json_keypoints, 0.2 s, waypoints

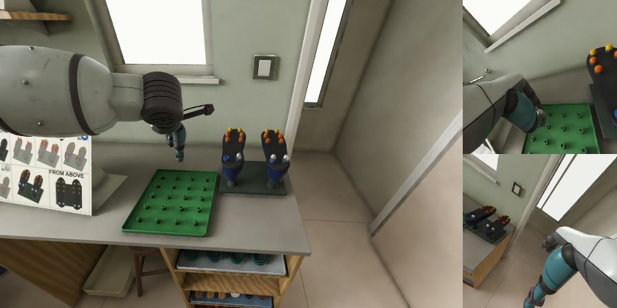R 469 -433 469, 0 0 -100, 100 0 0, 119, tips 21 -14 152, 30 130 154, 6 130 155. L 710 202 169, 2 1 -100, -88 -48 -2, 2, tips 21 -43 153, 24 -74 154, 9 -55 79. Base. Head 3 36. Camera 244 5 514, 81 4 -59, 5 -100 0
{"right": {"points": [468.7, -432.2, 589.4, 399.4, -432.7, 469.3, 538.4, -432.7, 469.5], "thumb": [21.3, -13.6, 151.9], "index": [29.9, 129.6, 153.6], "middle": [5.7, 130.3, 154.5]}, "left": {"points": [707.5, 201.2, 288.8, 700.7, 196.6, 168.6, 719.6, 207.0, 169.1], "thumb": [21.0, -42.7, 152.5], "index": [24.2, -73.9, 154.4], "middle": [8.8, -55.4, 79.0]}, "base": [0.0, 0.0, 0.000], "head": [0.053, 0.628]}

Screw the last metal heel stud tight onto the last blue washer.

{"right": {"points": [468.6, -432.6, 589.3, 399.3, -432.9, 469.2, 538.3, -432.9, 469.4], "thumb": [21.2, -13.5, 151.9], "index": [30.0, 129.5, 153.6]}, "left": {"points": [708.0, 166.9, 313.9, 701.9, 162.6, 193.7, 717.9, 175.4, 194.1], "thumb": [25.0, -59.7, 147.5], "index": [26.9, -57.3, 148.5], "middle": [8.8, -55.4, 78.9]}, "base": [0.0, -0.1, 0.000]}
